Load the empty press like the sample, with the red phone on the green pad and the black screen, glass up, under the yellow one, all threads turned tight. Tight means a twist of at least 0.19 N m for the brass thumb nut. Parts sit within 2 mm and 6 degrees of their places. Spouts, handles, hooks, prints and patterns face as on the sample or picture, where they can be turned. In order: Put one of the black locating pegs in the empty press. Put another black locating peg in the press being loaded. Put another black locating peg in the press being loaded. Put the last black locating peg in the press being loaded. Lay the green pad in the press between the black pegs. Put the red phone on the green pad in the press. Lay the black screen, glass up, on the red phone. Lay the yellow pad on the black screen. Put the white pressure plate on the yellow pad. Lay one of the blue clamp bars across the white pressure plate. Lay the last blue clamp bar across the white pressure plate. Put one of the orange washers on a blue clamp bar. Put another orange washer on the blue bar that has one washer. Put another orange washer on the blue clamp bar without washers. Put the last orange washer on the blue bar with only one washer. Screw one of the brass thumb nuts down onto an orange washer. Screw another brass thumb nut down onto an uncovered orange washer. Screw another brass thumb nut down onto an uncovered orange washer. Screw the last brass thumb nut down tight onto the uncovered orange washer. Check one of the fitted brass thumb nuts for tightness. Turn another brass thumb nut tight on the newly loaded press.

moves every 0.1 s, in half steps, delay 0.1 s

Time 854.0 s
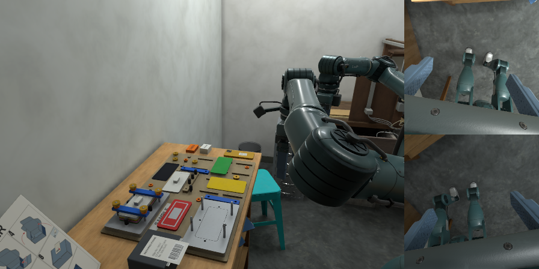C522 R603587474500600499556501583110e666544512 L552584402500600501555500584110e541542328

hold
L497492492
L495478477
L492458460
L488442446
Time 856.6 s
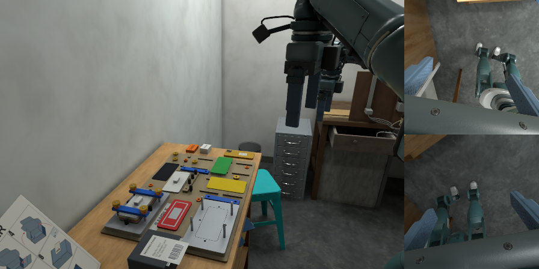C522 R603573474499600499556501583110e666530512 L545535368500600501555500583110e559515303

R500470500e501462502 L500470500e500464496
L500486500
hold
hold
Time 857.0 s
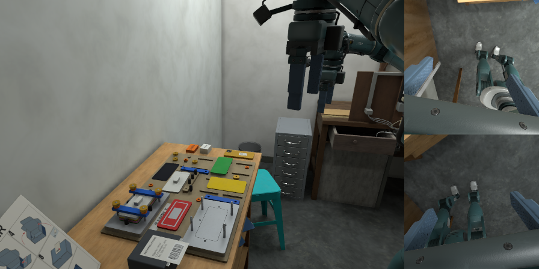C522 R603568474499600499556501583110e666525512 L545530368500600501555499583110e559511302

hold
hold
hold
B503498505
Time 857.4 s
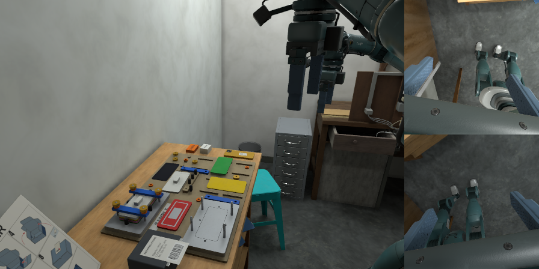C522 R603568474500600499556501583110e666525512 L545531368500600501555499583110e559511303

B508495515
B514492527
B521489538
L498500501 B527486548
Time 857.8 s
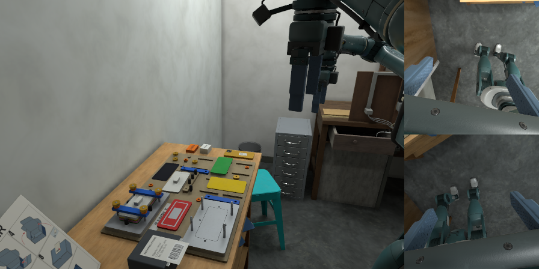C522 R596568475499600499551501586110e660525516 L544530366499600501550499586110e561511302

B532483557
B535481565
B539480571
B542479576
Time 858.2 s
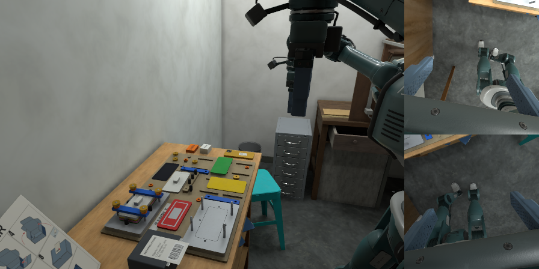C522 R573568477500600499535501594110e631525528 L541530360499600501534499594110e568511300

B543478578
B543478580
B543478578
B541479574
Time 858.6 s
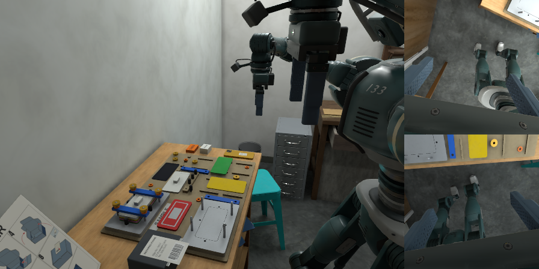C522 R542568473500600499512501599110e587525536 L539530352499600501511499599110e579511300

B539480571
B535482565
B531484557
B526486548
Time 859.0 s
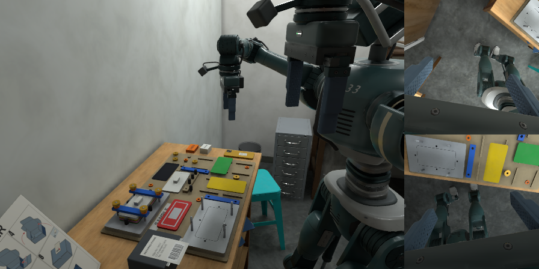C522 R515568462500600499490501599110e539525532 L538530343499600501489499599110e591511302

B520489537
B514492526
B507496514
hold
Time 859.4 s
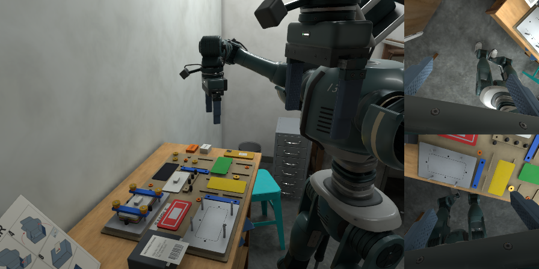C522 R505568457501600499482501598110e525525529 L538530340499600500481499598110e594511304

hold
hold
hold
hold
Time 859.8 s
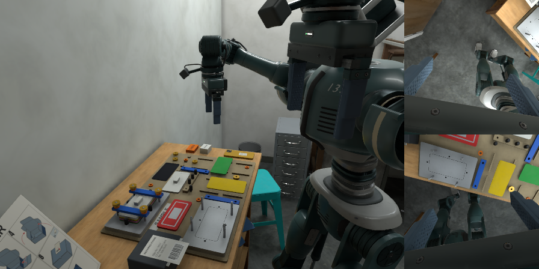C522 R506568457500600499481501598110e524525529 L539530340499600500481499598110e595511304

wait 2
E493502
E471508
E439518
E406528
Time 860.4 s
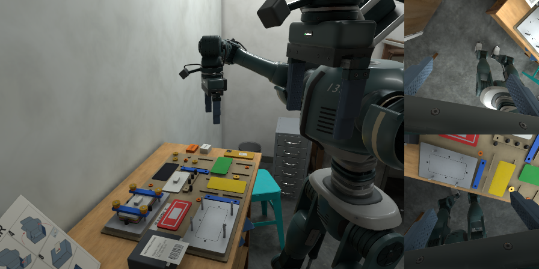C522 R505568457500600499481501598110e524525529 L539530340499600500481499598110e595511304

E385534
E380535
E394531
E423522
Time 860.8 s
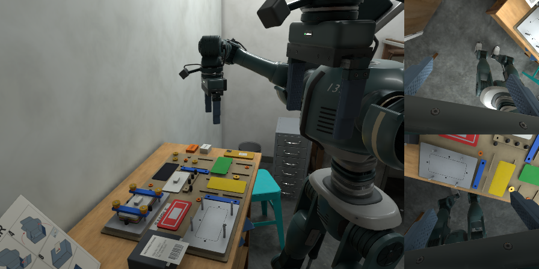C522 R505568457500600499481501598110e524525529 L539530340499600500481499598110e595511304

hold
hold
hold
hold
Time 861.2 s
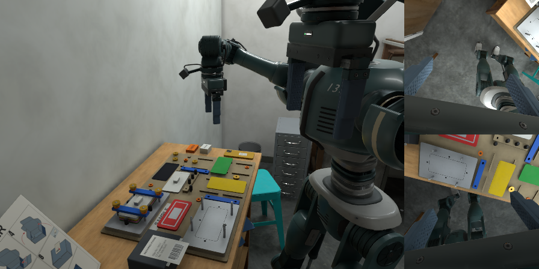C522 R505568457500600499481501598110e524525529 L539530340499600500481499598110e595511304

hold
hold
hold
R505516493500510500500
R513536483500518500500
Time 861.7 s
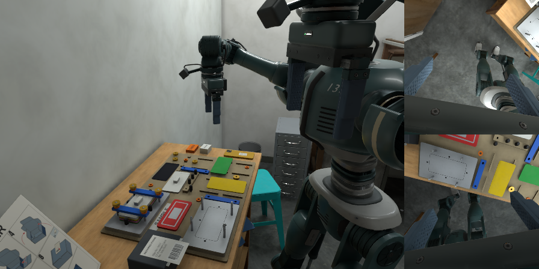C522 R505568456500600499482501598110e524525529 L539530340499600500481499598110e595511304

R520556475500520500500
R525570467500522500500
R530582464500522500500
R531586462500522500500e474518466
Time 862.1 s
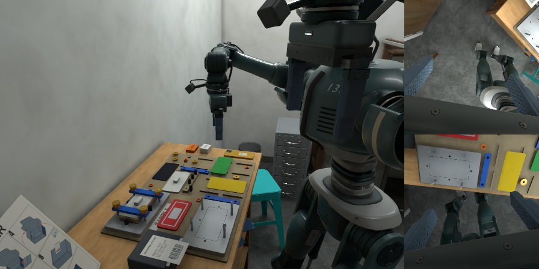C522 R510581450500600499498501600110e521528526 L539530340499600500481499598110e595511304

R531584462500522500500
R531582462500522500500
R529574465500522500500
R523564471498522501500
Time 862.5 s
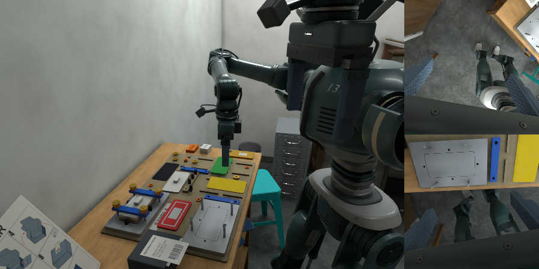C522 R517601441500600500517500599110e513535515 L539530340499600500481499598110e595511304

R518546478498522501500
R513530486500520500500
R508516493500512500500
R501506497
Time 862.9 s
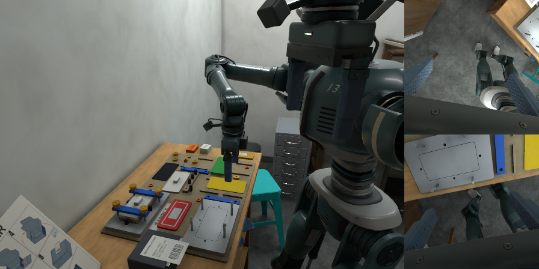C522 R520609438500600500530500595110e511538511 L539530340499600500481499598110e595511304

hold
hold
R488510516
R474522531
R459534549e518512545
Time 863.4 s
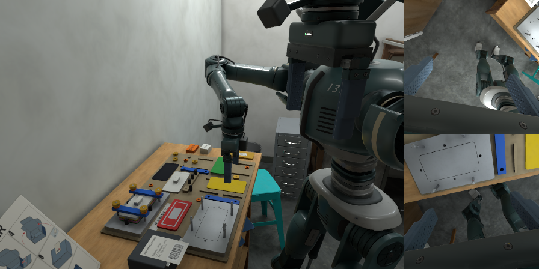C522 R519610439500600500530500595110e511539512 L539530340499600500481499598110e595511304

R449544561
R442550568
R441552570
R438552572
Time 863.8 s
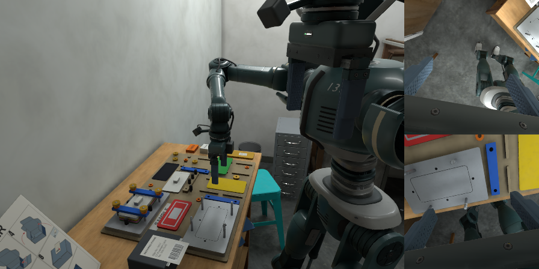C522 R507620453500600500530500595110e518544526 L539530340499600500481499598110e595511304

R439552571
R439552571
R443550569500500500500
R447546565
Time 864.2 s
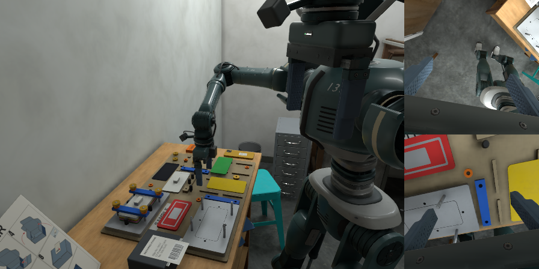C522 R495630467500600499530500595110e522548532 L539530340499600500481499598110e595511304

R453540554500500500460
R464530541500502500460
R475520528500502500460
R487510514500500500460
